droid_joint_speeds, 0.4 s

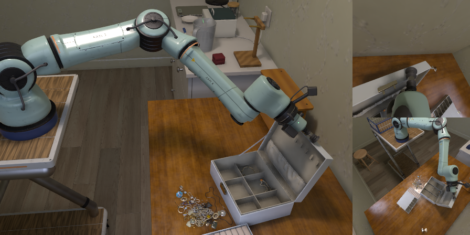R joints -22 81 -59 76 -44 -15 -113, 1094 -236 230, 72 -43 -55, -8 -83 55, 0. Camera 646 -889 840, 7 79 -61, 100 -9 0

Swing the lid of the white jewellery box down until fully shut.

[-0.04, -0.03, 0.00, 0.14, 0.08, -0.12, -0.02, 1.00]
